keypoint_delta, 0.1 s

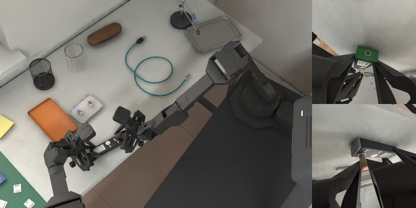R -117 1418 792, -71 68 22, -30 0 -96, 11. L -183 1441 742, 59 71 38, -55 1 84, 34. Camera 1461, 1 84 55, 100 -2 0

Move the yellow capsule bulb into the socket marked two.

R500500500507501521495501480 L500500500505500492495500508
